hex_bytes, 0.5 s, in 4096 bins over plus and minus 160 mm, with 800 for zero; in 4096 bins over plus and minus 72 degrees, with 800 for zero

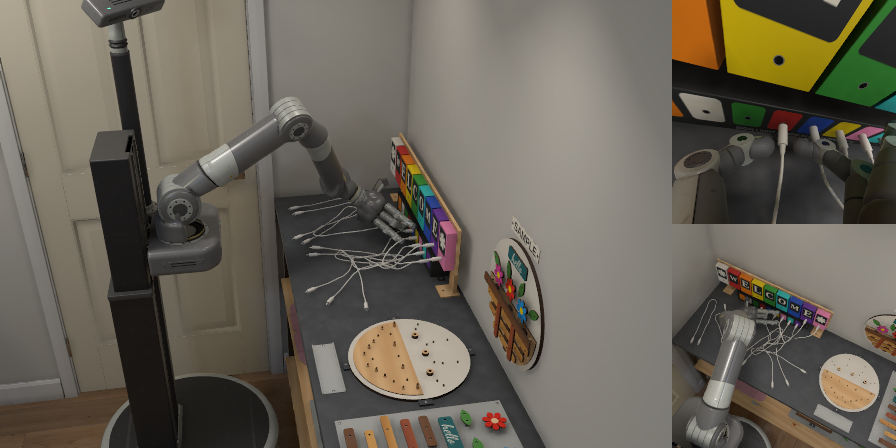R 215 1259 2139, 81 58 -6, 12 -27 -96, 22, tips 0 -24 158, 30 125 157, 0 21 160, -30 127 154. Base. Camera 2144, 0 50 86, 100 1 0

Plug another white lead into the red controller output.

81C80A7EB800800800DC68008008008008008008008008008007DC826800800800
